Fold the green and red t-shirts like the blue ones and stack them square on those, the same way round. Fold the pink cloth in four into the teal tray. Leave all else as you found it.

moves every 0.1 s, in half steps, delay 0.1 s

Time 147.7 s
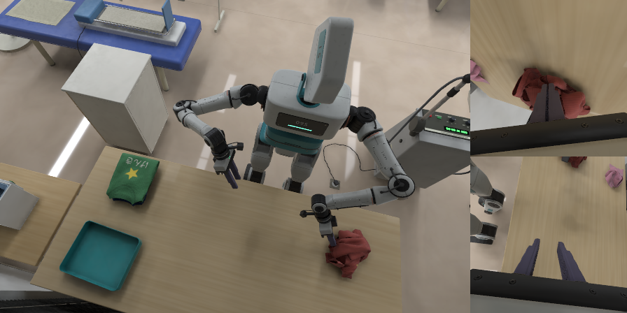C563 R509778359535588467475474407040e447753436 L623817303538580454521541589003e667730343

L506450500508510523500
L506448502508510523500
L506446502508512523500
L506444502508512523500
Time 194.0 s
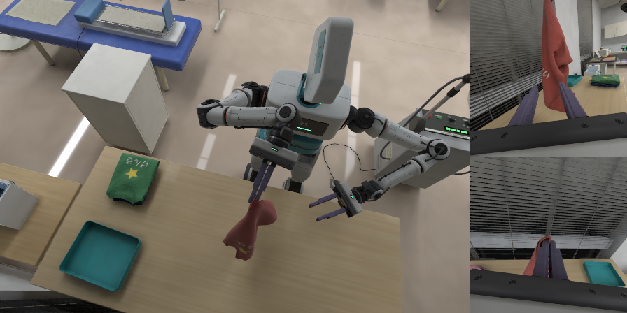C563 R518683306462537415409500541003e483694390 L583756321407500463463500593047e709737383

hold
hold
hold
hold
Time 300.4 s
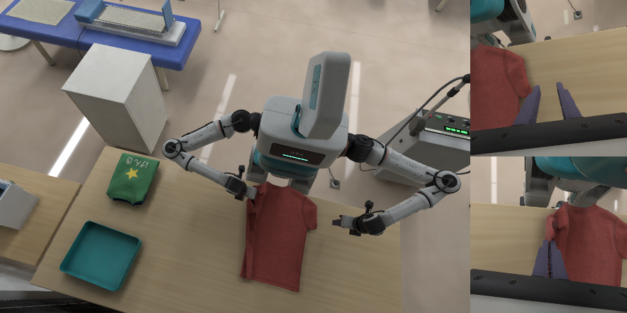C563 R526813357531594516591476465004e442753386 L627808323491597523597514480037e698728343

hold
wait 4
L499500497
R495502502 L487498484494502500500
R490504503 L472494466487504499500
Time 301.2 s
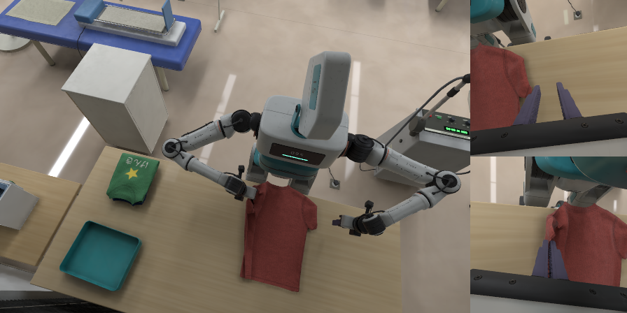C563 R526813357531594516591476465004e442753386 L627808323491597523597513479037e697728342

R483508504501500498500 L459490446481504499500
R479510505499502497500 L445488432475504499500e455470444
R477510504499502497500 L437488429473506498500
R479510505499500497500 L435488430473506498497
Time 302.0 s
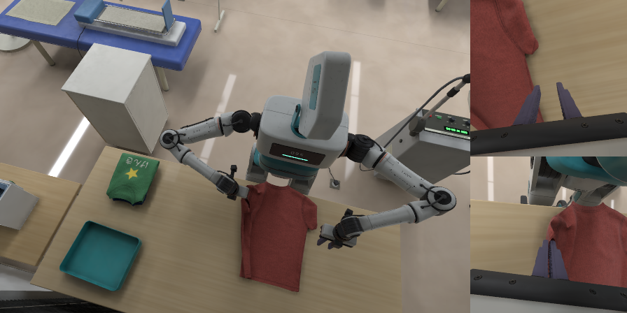C563 R518817359534593515589473464004e438750397 L602805296494599488595502469034e675719319

R489508502501500498500 L424500447477508504500
R490508503499500497500 L421500450481508505500
R490508503499500497500 L415502453480510507500
R491508501 L415504454480510507500
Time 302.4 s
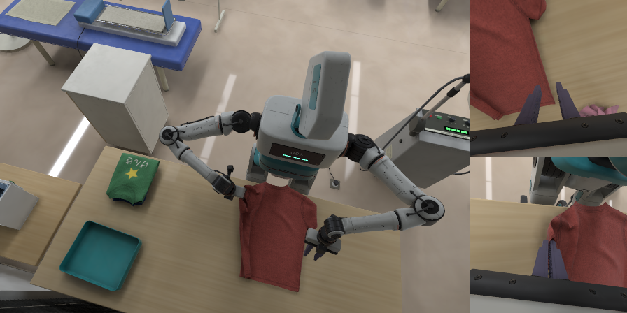C563 R516818359535593515589472464004e437749401 L585805285490596473593499463034e661718311

R491508501 L413504458480508507500
R491508501499500497500 L411504464480508507500
R491508501 L412506468480508507500
R490510503 L411506474481510505500e431510484
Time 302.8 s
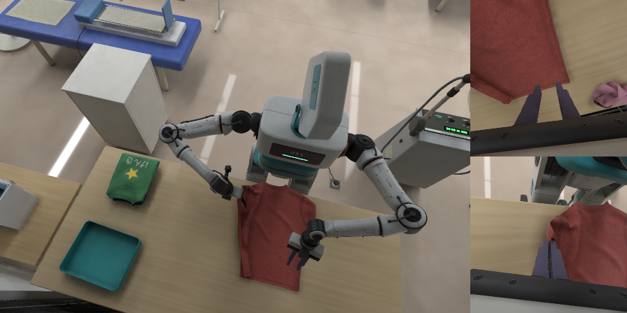C563 R514820359536592514589471464004e437749403 L566806276484590460590497457034e646721306

R490510503 L413506482483510506500e430512488
R490510503499500497500 L413508486483508506500e433516491
R490510503 L413512492484508507500e431518495
R489510502 L413516497484508507500
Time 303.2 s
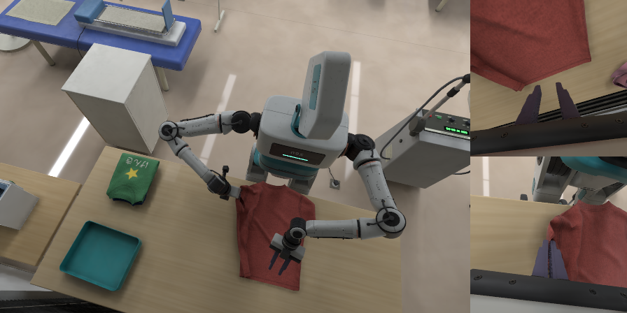C563 R512822360537592514588470464004e437748406 L546808272477584450588495452034e629724304

R489510502 L413516499484508507500
R489512502 L413518503487508506500
R490510503 L427516506490506505500
R493508502 L448512506492504505500
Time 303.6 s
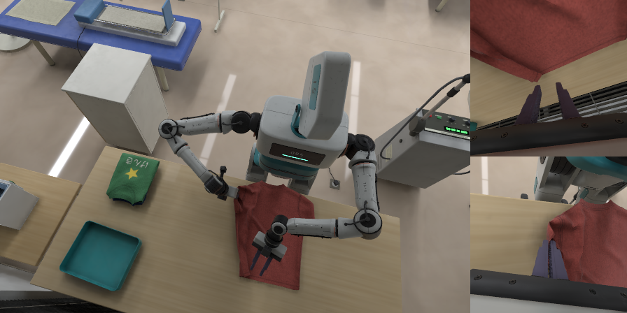C563 R509825360537592514588470464004e437747407 L527811273471577444585494448034e614730305

L475506503
hold
hold
hold
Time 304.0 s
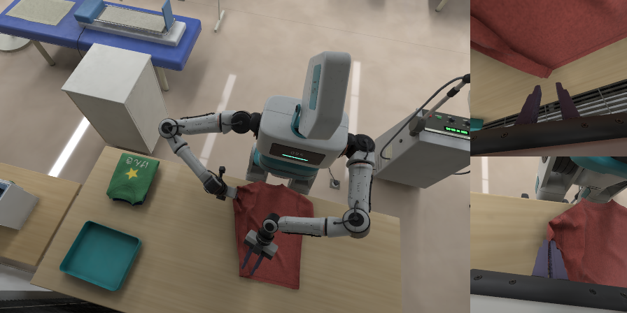C563 R509826360537592514588470464004e437747407 L523813273469575442584494447034e612731306

R497498501501500503510 L508498507503500499500
R496498500501500503513 L518494515505500498500
R493498502501500503500 L529490524508498495500
R488500504500498504516 L541490533511496494497
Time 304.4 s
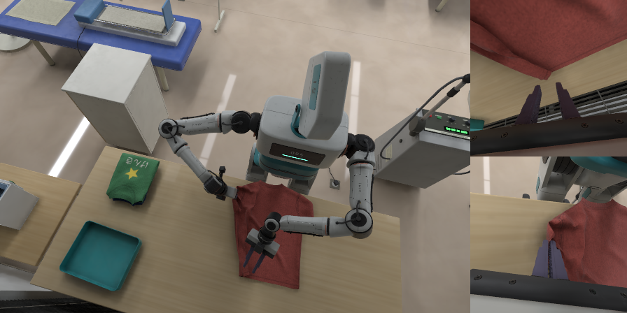C563 R508825361536592515589471464017e437747407 L526811276471578444585494447034e614729305

R483500504500498504500 L550492543517494494500
R481500504500498504500 L556494549524492494500
R475500503500496506500 L561494553527490496500
R471502504500496506500 L566496557530488494500
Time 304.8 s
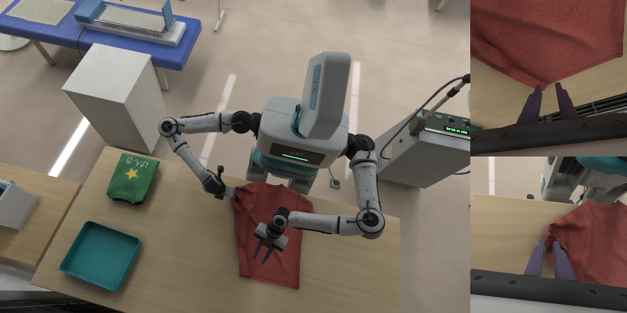C563 R503825362532594516590475466020e436746409 L538810287476587456587499451031e623725304

R470502506500496504500 L568496563530488494500
R471500504502496505500 L569496567530490494500
R478500502500496506500 L566498568530490494500
R487498499500496506500 L561500570530488494500
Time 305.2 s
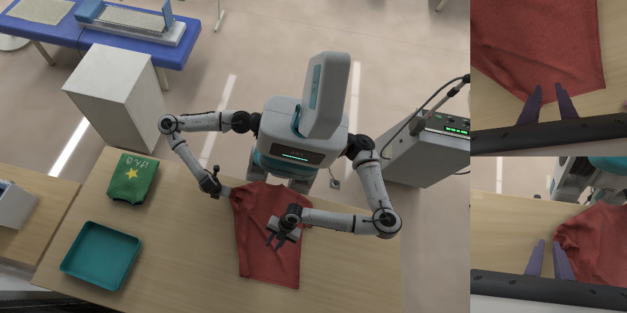C563 R497825362527595517593479468020e436744410 L554809303483596477591507460031e635723304

R493488497499496504500 L556506573530486494500
R496472494499496504500 L549512574531488497500
R500456494498496506500 L546518576531488497500
R505446493498496506500 L544520575529488498500
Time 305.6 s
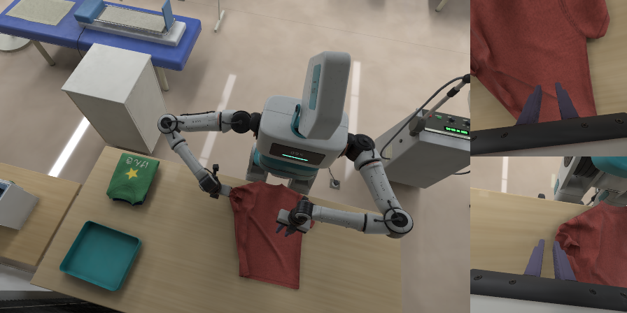C563 R496820361524596516594482471020e436743410 L564811317486599495595512470031e645726305

R505450493499496504500 L534518562522490498500e524514505
R504462495 L523514547516492498500e512506502
R503480497500498500500 L510508523509496499500
L503502508
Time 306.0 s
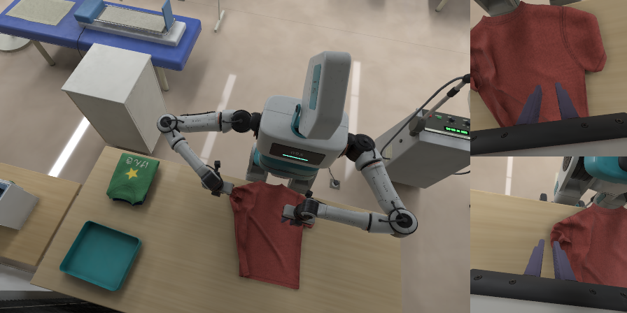C563 R497811360522596515595483473020e436742408 L569814327487599506596514477031e649728306

hold
hold
R523500496501500498497 L507506505502500501494
R549500491499500497490 L517514513502500505483
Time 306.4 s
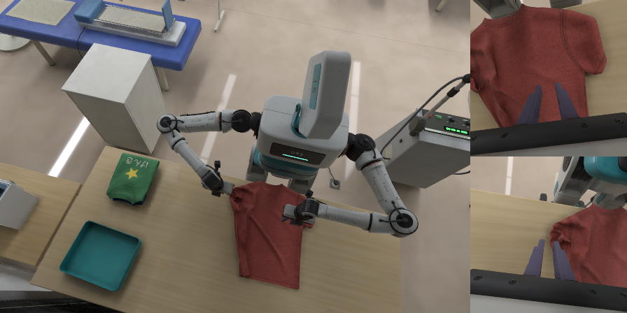C563 R499811360522596516595482473020e436743406 L570814328487599507596515477031e650729306

R572500485500502496500 L527522519505500508500
R588500482498502495491 L531524525506498511482
R590500483498502493500 L527524523506498513500
R583502485498502493500e525530428 L522522521506500513495
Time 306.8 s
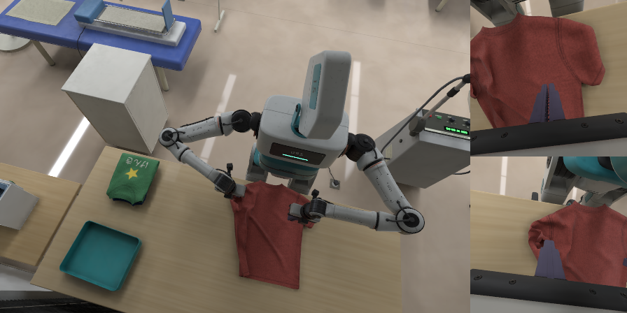C563 R517811356526595515594479473000e440751392 L576819332479597511595523479003e661733310

R574506486 L515522517505500508500
R567510487499500497500 L510520512
R562518489499500497500 L507520509502500501500
R557526490 L506518507
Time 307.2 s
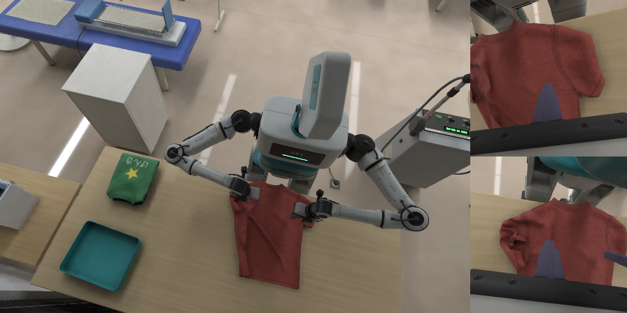C563 R532814354528595514593477472000e446757378 L578824336475596513594528479000e666737312

R548530493 L506516507
R534534494 L505516504
R520536497 L501514503
R509536499 L500512500
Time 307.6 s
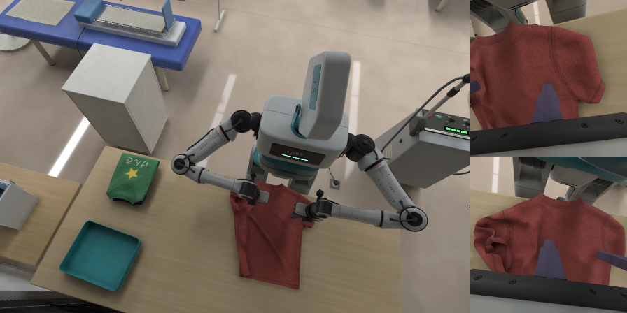C563 R540821352528595514593477472000e452764372 L579827336475596513594528479000e666739313

R504534501 L500510500
R499530502 L500508500
R483520504
R467508507 L500502500
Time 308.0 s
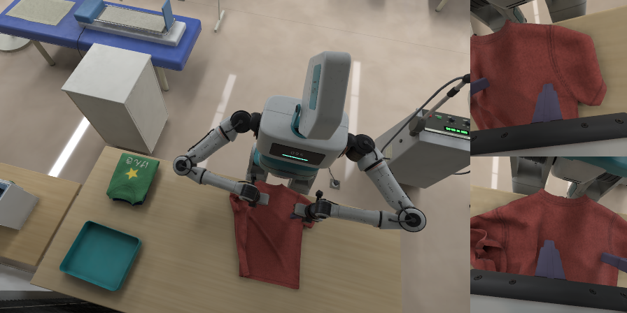C563 R539828353528595514593476472000e452766375 L579829336475596513594528479000e666740313

R458502509
R453500512
R449500510 L503502499
R449500510 L505502498
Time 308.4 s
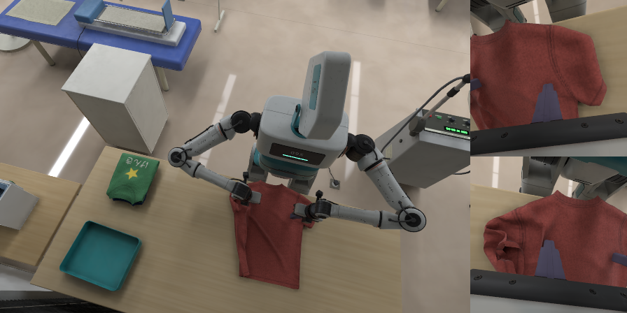C563 R529828355528595514593476472000e445761384 L579829336475596513594528479000e666740313

R447500510 L507502498
R445500509 L507502498
R446500507 L507502498
R445500509 L508502497
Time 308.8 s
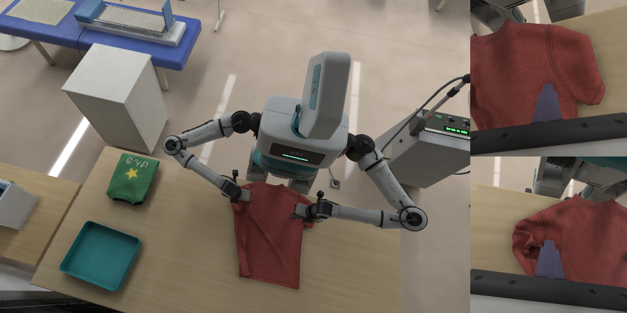C563 R517828357528595514593476472000e440755395 L580829336474596513594528479000e668740314

R445500509 L508502497
R443500508 L508502497
R439500509 L507502498
R436500510 L507502498
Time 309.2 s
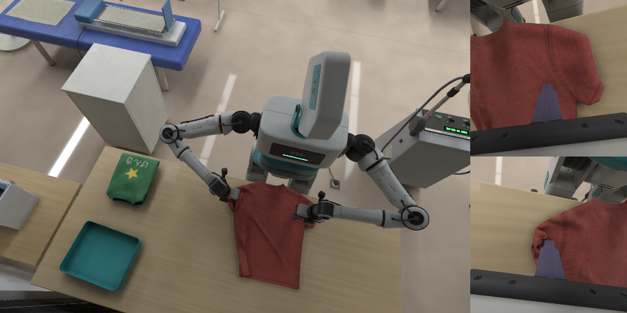C563 R505828359528595514593476472000e437748405 L582829336474596513594528479000e669740314

R434500511 L507502498
R432500510 L506502496
R436500505 L506502496
R445500503
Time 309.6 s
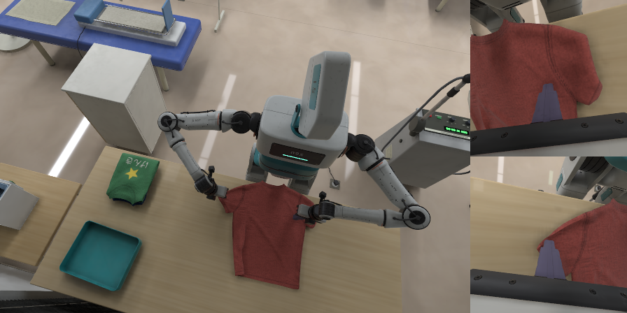C563 R490828361528595514593476472000e436742414 L583829335474596513594528479000e670740315

R460500499 L505502498
R471500493
R483490478495500502500
R488478463489500506500
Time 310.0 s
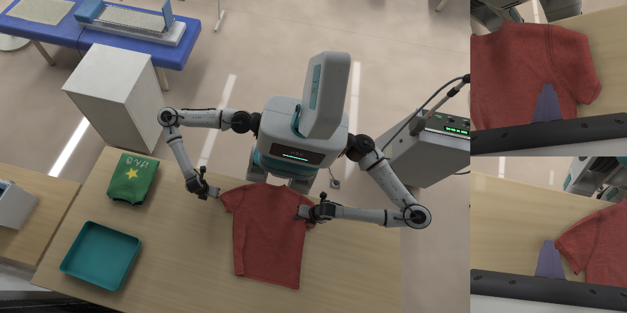C563 R483827359528595512593476473000e436740416 L583829335474596513594528479000e671740315

R493460446486500508500
R498448433486500508500
R503452437489500506500
R505464453494500504500
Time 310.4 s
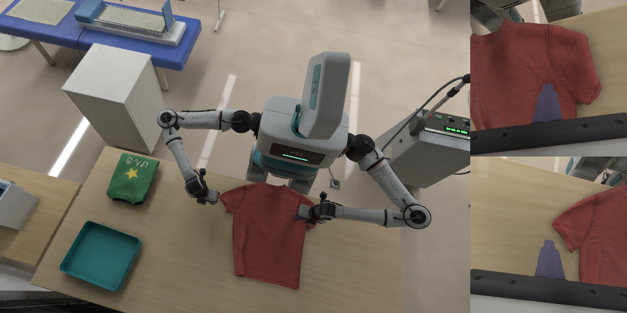C563 R482817346523597503594479475000e436741412 L583829335475596513594528479000e671740315

R504480474497500503500
hold
hold
hold
hold
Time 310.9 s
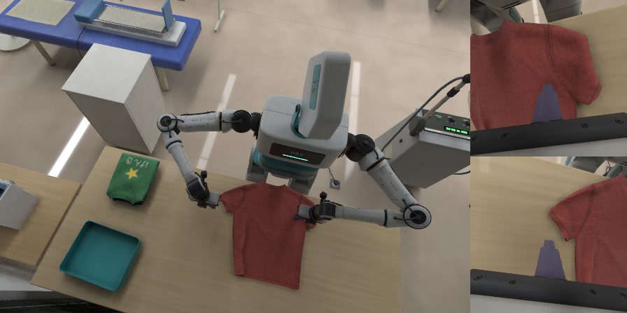C563 R483815343521598502595480475000e436742409 L583829335475596513594528479000e671740315

L501490498
R501500498 L501478496e500484500
R507496481496500499500 L495474485497500501500e499476497
R515494461494500500500e501504470 L492476471493500502500e498482499
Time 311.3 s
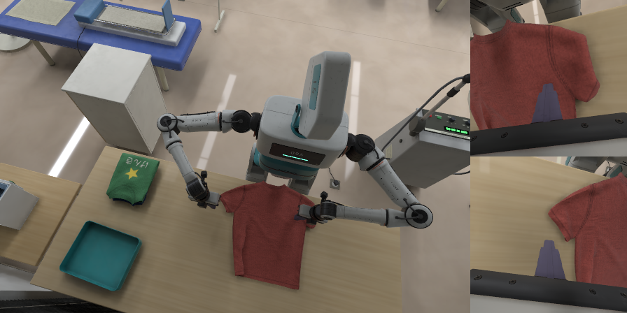C563 R484814341522598501595479476000e436742408 L583825333474596512594528479000e671737315

R524492437490500503500 L486474452490500503500e501480498
R531490420486500503500 L484468436489500502500e497480497
R539492416485500501500 L483470427489500502500e495482496
R540494417485500501500 L482474429489500502500e493484495
